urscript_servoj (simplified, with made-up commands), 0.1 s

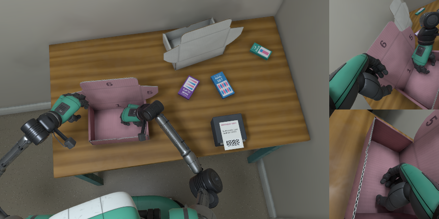R joints 41 20 -36 93 55 -82 -34, 497 -34 818, -3 -6 -100, 29 95 -7, 28, tips 15 25 124, 21 69 125, 3 68 125, -13 69 122, -28 71 109. L joints 56 53 -33 127 61 -76 23, 486 129 1045, 18 -10 -98, -82 53 -21, 26, tips 15 -26 125, 21 -67 125, 4 -67 125, -12 -68 121, -27 -69 109. Torso joints 238. Base. Camera 127 -153 2111, 31 -1 -95, -5 -100 0
right: servoj([0.7224, 0.3477, -0.6326, 1.6187, 0.9650, -1.4248, -0.5909])
right: rq_move(181)
right: set_thumb([0.015, 0.025, 0.124])
right: set_index([0.021, 0.069, 0.125])
right: set_middle([0.003, 0.068, 0.125])
right: set_ring([-0.013, 0.069, 0.122])
right: set_little([-0.028, 0.071, 0.109])
left: servoj([0.9781, 0.9279, -0.5782, 2.2118, 1.0685, -1.3282, 0.4061])
left: rq_move(185)
left: set_thumb([0.015, -0.026, 0.125])
left: set_index([0.021, -0.067, 0.125])
left: set_middle([0.004, -0.067, 0.125])
left: set_ring([-0.012, -0.068, 0.121])
left: set_little([-0.027, -0.069, 0.109])
set_torso([0.238])
set_base([0.000, 0.000, 0.0000])

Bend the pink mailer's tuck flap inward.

right: servoj([0.7163, 0.3470, -0.6568, 1.5875, 0.9416, -1.4250, -0.6013])
right: rq_move(170)
right: set_thumb([0.015, 0.026, 0.124])
right: set_index([0.022, 0.077, 0.127])
right: set_middle([0.003, 0.069, 0.125])
right: set_little([-0.027, 0.071, 0.109])
left: servoj([1.1157, 0.8124, -0.6369, 2.1799, 0.9412, -1.4783, 0.5831])
left: set_ring([-0.012, -0.067, 0.121])
set_torso([0.237])
set_base([0.000, 0.000, -0.0002])
